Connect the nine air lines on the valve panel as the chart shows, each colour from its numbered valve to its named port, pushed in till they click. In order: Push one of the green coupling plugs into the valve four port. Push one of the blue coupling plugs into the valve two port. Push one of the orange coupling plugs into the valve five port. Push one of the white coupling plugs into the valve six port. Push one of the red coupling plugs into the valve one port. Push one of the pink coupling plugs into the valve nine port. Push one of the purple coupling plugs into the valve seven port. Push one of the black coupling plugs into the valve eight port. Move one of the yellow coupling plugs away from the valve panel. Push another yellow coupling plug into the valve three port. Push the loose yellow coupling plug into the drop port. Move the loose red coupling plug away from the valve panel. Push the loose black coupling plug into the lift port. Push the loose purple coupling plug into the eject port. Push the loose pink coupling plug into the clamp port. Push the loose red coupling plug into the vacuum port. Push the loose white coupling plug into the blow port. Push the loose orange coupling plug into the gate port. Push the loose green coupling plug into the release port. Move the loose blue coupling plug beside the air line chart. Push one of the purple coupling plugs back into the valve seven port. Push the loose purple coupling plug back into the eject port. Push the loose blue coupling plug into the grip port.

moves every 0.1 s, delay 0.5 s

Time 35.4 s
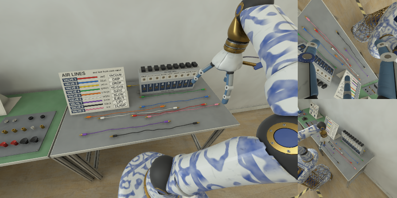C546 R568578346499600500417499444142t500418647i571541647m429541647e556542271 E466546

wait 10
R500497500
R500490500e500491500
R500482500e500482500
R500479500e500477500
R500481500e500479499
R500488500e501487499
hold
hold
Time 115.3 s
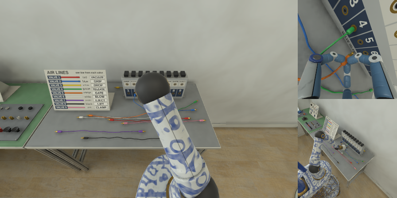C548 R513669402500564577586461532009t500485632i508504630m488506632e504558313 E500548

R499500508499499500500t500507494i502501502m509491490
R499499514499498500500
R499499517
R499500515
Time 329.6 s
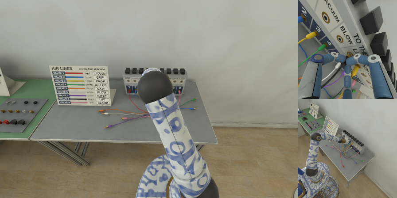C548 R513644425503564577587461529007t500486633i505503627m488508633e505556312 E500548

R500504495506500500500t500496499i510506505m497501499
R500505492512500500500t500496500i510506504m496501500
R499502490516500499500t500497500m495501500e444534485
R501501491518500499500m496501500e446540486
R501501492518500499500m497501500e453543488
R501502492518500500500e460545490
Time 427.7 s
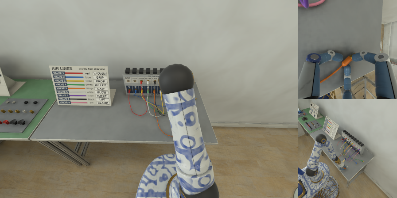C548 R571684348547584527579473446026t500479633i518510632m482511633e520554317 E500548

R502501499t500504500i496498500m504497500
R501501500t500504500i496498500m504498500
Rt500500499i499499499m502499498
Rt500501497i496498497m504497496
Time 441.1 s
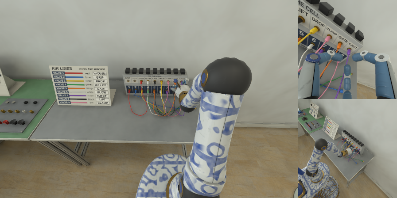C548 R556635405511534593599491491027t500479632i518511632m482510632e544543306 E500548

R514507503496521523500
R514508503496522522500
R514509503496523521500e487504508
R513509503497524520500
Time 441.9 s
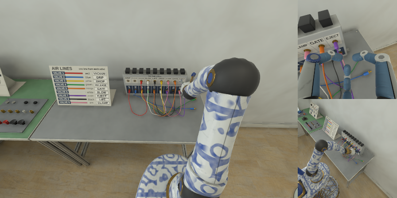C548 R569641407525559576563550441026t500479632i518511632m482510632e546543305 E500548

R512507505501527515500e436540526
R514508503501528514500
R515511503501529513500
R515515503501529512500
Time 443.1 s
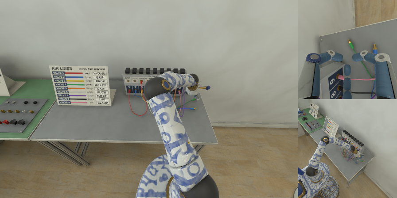C548 R585661410538583540445555438026t500479632i518511632m482510632e509576331 E500548

R505505506t500498500i501500500m499501500
R511511512
R515515515500501500500
R515515514
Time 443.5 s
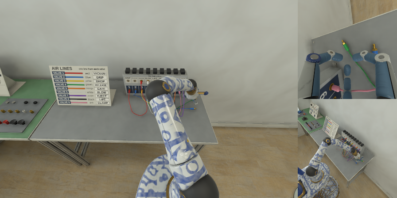C548 R586669409538584539441554440026t500479632i518511632m482510632e510581334 E500548

R513517512
R511519510501500500500
R507518507
R503515504
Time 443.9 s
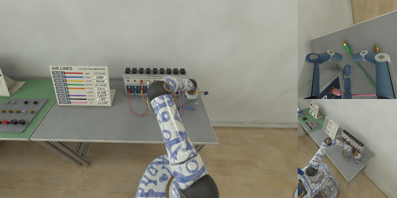C548 R588672412538584539441554440028t500478632i519511632m481511632e512584336 E500548

R501508501
R500502500
hold
hold
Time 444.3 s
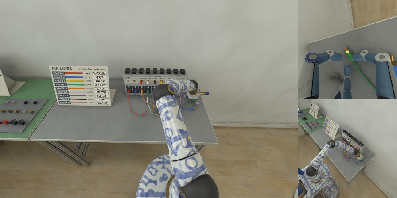C548 R593679417538584538441554440029t500477632i519511632m481511632e517592340 E500548

R500501500
R500502500
R500502500i501501501
Rm499501501
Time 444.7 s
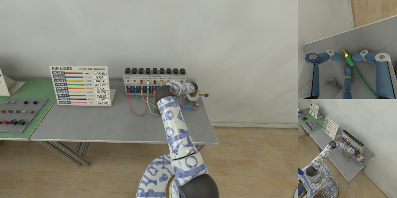C548 R594683418539584539441555441029t500477632i519511632m481511632e519594341 E500548

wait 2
Rt500506500i496499501m504498501
Rt500511500i491496501m509495501
Rt500502499i497499499m502499499
Rt500503498i494497497m506497497
Rt500502498
Rt500504499i495498498m505498498
Rt500503499i495498498
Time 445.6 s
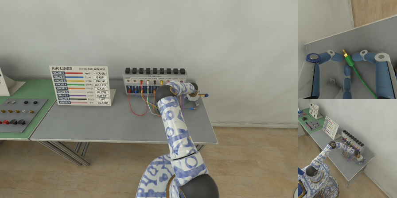C548 R594683418538584539441554441024t500480633i518510632m482510633e519594342 E500548

Rt500503499i494497496m505498497
R500501500t500503499i493497496m506498497
Ri492496495m507497496
Rt500503499i491496494
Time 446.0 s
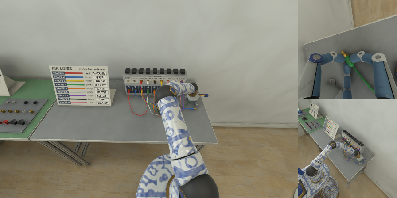C548 R594683418538584539441555441014t500485631i514507631m487507631e519594342 E500548

Rm507497495
Rt500502500
Rm508498495
hold
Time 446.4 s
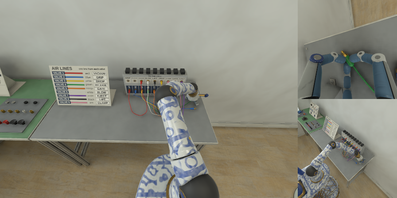C548 R594683418539584539441555441012t500487630i513507632m488506631e519594342 E500548

hold
R496490496t500504499i487495491m511496492
R491478489i486495490m512496492
R490472475
R491474462e485461480
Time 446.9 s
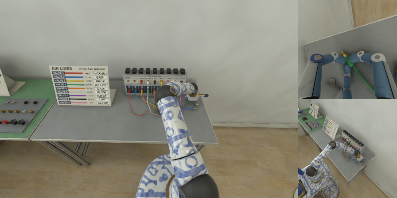C548 R594683418539584539441555441011t500488629i513506632m488506631e519594342 E500548

R494481452
R497488447t500502500
R499493446
R500495445i486495489m512496491e519457473
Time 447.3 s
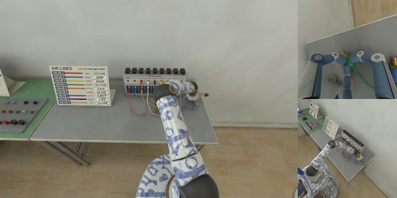C548 R592679416538584539441555441010t500489629i513506632m488506631e517590339 E500548

R498496445e507469476
R495497445498501500500i486496489m513496491e487484481
R487499447497501500500e477490481
R479501451495502500500e478489478
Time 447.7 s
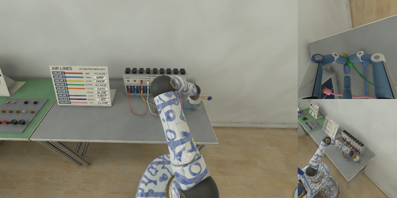C548 R590671398539583540441555441010t500489629i513506631m488506631e515572330 E500548

R471502456494503500500i485496489e486483473
R464503461492503500500e498476469
R460504464491504500500e517470467
R459503467492504499500m513497491e529469470
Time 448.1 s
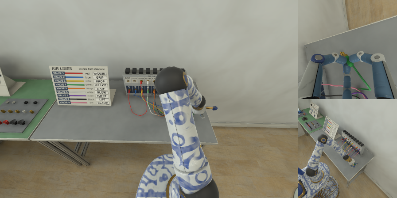C548 R588669376539584539441555441010t500489629i513506631m488506631e516558320 E500548

R456501471493504498500t500501501e524476474
R452498477495503497500e511485479
R449497484497502497500e497492481
R448495490500501498500i485496488e489496482
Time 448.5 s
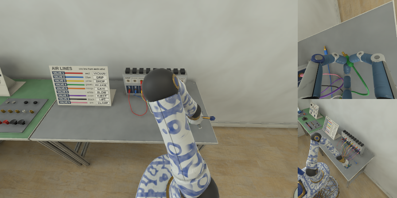C548 R577669357539586532439550439010t500489629i513506631m488506631e509552309 E500548

R446494493503499499500m514497490e486497481
R446493495505497500500e486497481
R446494496507496501500e488498481
R447493496507496502500e490498481
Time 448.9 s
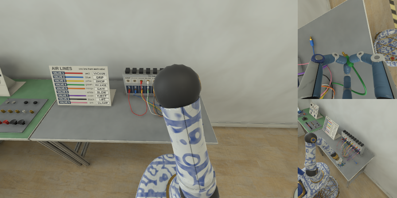C548 R558670345543587522437547438009t500489630i512506631m488506631e515542298 E500548

R447493496506495503500
R448492497506495504500
R448491500505493503500
R448490503504491501500t500500501
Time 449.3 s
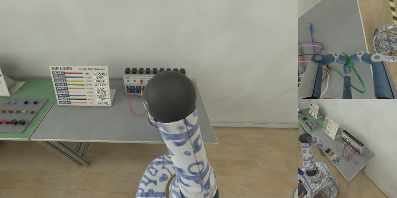C548 R536667342545585526439551439010t500489630i513506631m488506631e510541289 E500548

R449489507504489500500
R449488509504488500500i484497488
R449487510504487500500
R450487511504486500500
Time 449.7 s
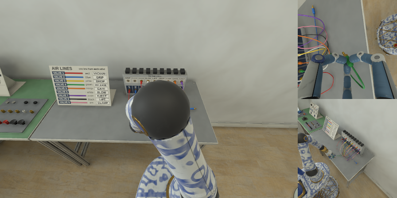C548 R513664340540584537441555440010t500489630i513506631m488506631e506540282 E500548

R451486512504486499500i484496487
R452486514505485499500
R459483522505485499500i484497487
R470480531505485499500i484497488e496503501
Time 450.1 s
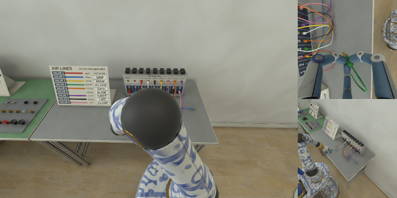C548 R491659343534581547450558436010t500489630i513506631m488506631e502541279 E500548

R489479541505486499500
R505480546506488499500t500500501
R514482549506489499500i484497487
R517485550505489499500
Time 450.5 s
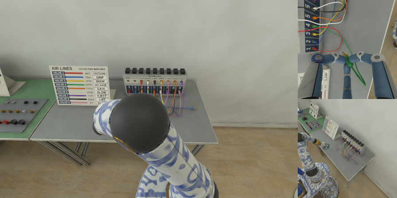C548 R470653348525578558464563431010t500489630i513506631m488506631e497544278 E500548

R518489551505490498500
R519494552506490498500i485497488m514498490
R517500551505491499500
R515506551504493499500
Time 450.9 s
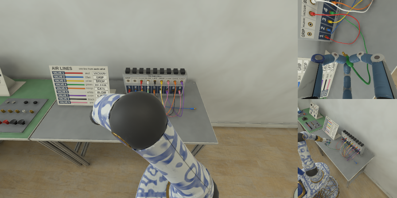C548 R463645364515573567480568430010t500489631i512507631m488506631e497544281 E500548

R512511551503495499500
R508514549
R505511541
R503506532
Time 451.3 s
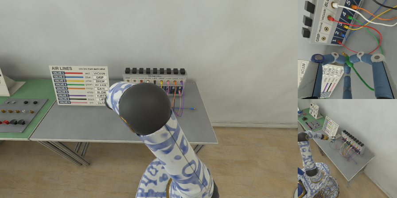C548 R470640385506568573492573433010t500488631i512507631m488506631e499545287 E500548

R502501517
R501499506
R501499501
R501500500501500500500
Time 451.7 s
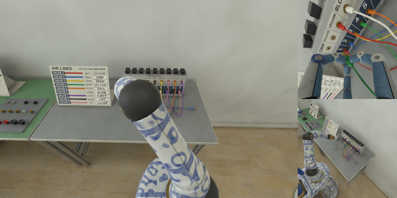C548 R474644406502565576498576435010t500488631i512507631m488507631e496553299 E500548

hold
hold
hold
R501500508501498500500
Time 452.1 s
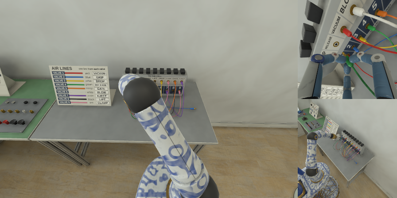C548 R474646415502565576498576435010t500488631i512507631m488507631e497557306 E500548

R502500516502496500500
R503500520503497500500e492511506
R502499518503498501500m514498491e493510506
R500499514e499507508
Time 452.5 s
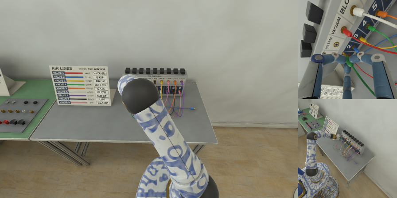C548 R475646415502564577498577436010t500488631i512507631m488507631e496557305 E500548

R500498512e505504509
R500498509e506503508
R500498507t500508495i487493492m512493492e505502506
R500500507e504502506
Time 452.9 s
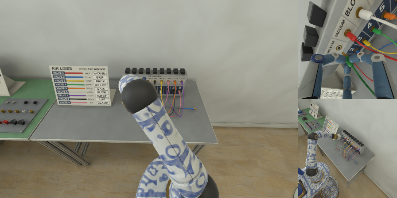C548 R475646420499562578501578438010t500488631i512507631m488507631e494560307 E500548

R500500507e504502506
R501501506e503502505
Ri487491491m513493491e501501503
hold
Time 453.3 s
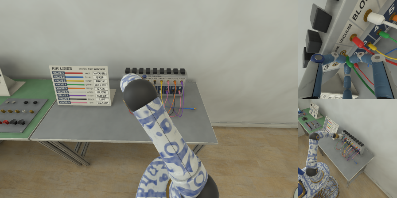C548 R475645425498561579501579439011t500488631i512508631m488507631e495561311 E500548

hold
R501501504504499500500i486491489m514492490
R504501503508500499500t500505498i485490489m515491489
R501500502509500499500t500505498i484490488m516491488e493504497
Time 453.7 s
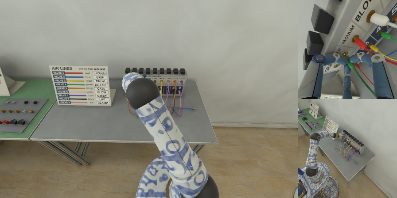C548 R475645427498561579501579439009t500492628i512508632m488507632e497562313 E500548

R501499505508500500500t500506497
R500498506506500501500
R500498508
hold
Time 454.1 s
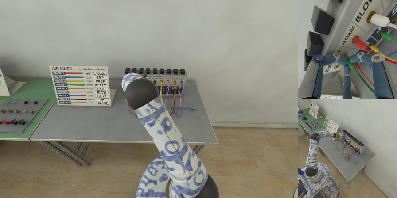C548 R475645427498560580501580440008t500492628i512508632m488507632e493563311 E500548

hold
R500499506501499500500
hold
R501499506
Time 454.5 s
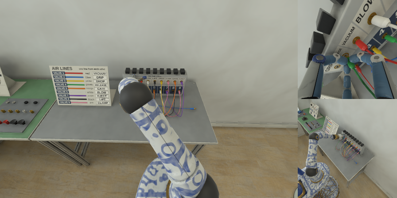C548 R475645427499551586501586449008t500492628i512507632m488507632e492564311 E500548

hold
hold
Rt500504498i485491488m515492488
R501499505t500499501i491494493m509495493
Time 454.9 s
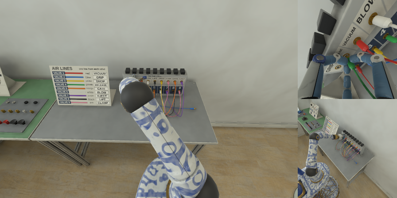C548 R475645428498551586501586450008t500493628i512508632m488507632e493564311 E500548

R501499503t500492504i500499499m500500499
R501500500502500500500t500489505i504502500m496503500
R501501495506501500500t500490504m496504501
R500502490511501500500t500492503i504502501e507499505
R499504486514501500500i504503501e507501507
R499504485515501501500t500500501e505504508
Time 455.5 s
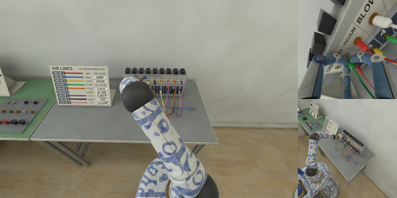C548 R475645428498550586501586450008t500492628i512507632m488506632e493564311 E500548

R499504486515501501500t500501500i502502501e501508509
R499503487514502501500i499500500m500499500e499510509
R498502491509501501500t500501499i499499500e499508506
R499501496e500504503
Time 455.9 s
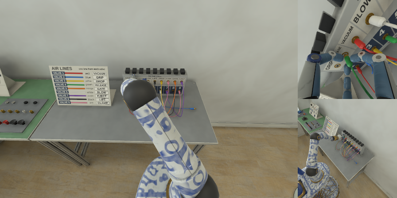C548 R476645425500541591501591459021t500481633i515508632m484509633e495563312 E500548

Ri499499500
R500499499501500500500
R500500500
R500500500
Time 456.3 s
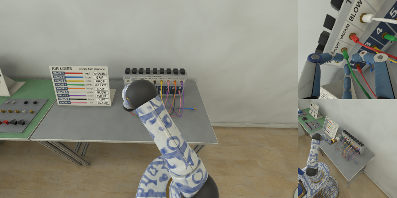C548 R475646419502523597499597477022t500481633i517510633m484509633e496566315 E500548

Rt500502500i498499500m503499500
Rt500505500i496497500m505498500
Ri496497500
Rt500504500i495497500m505498500
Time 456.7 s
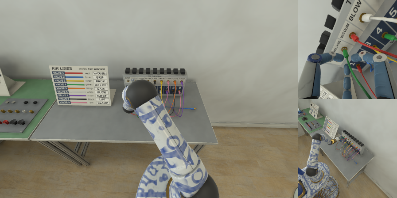C548 R475646419501521598499598479021t500482632i516509633m484509633e496566316 E500548

Rt500504500i495498500m504497500
Rt500504500i495498500m504497500
Rt500504500i495497500m504497500
Rt500504500i495497500m505497500
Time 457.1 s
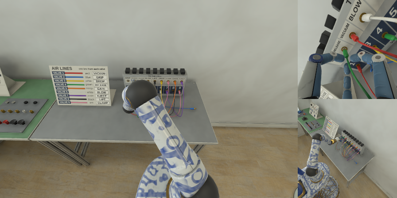C548 R475646419501521598499598479015t500485632i513508633m487508633e496567316 E500548

Rt500505500i495497499m505498499
Rt500505500i499499499m502500499
Rt500504499
R501500504t500510492i486492489m514492489
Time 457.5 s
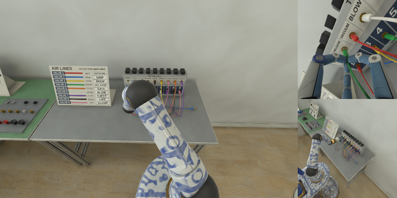C548 R475646419501521598499598479004t500490632i508505633m491505633e495567316 E500548

R501499507t500517484i476486476m524486476e506501506
R501499509t500522477i471482464m530483464e509501508
R502499511t500522479i471483466m529483466e508502508
R502500512m528483468e505503506
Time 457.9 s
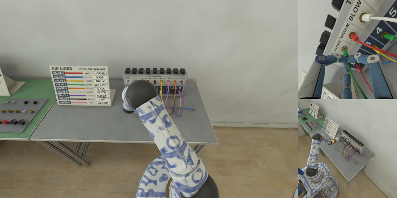C548 R475646419501521598499598479001t500493634i507504634m492504634e495567316 E500548

R503500513t500521481i472483469m528483469
R503500515
R503500516
hold
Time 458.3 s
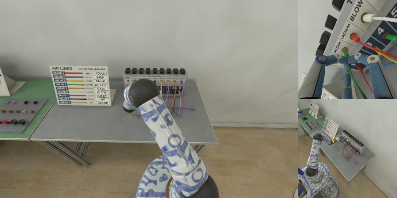C548 R475646421501521598499598479000t500495631i506504632m494504631e497567318 E500548

R502499511m528483470
hold
hold
R502500511
